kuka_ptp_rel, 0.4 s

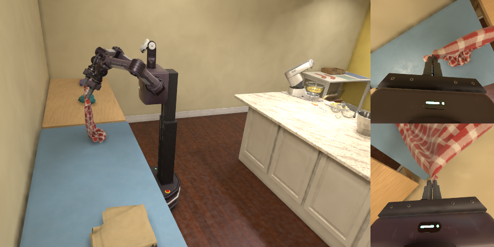R joints 125 48 -100 110 -73 5 10, 551 -144 1204, 50 19 -85, 46 77 44, 2. L joints 137 35 -114 109 -71 11 -49, 540 126 1201, 47 -3 -88, -48 -85 -22, 2. Torso joints 779. Base. Camera 615 1943 1846, -38 -82 -42, -92 38 8

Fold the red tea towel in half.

R: PTP_REL {A1 6.48, A2 -2.90, A3 -1.95, A4 0.40, A5 -0.05, A6 0.17, A7 15.24}
R: GRIP(0.0)
L: PTP_REL {A1 5.19, A2 -0.01, A3 -0.67, A4 -0.34, A5 -1.80, A6 0.81, A7 -13.93}
L: GRIP(1.4)
SET_torso({t1 1.1})
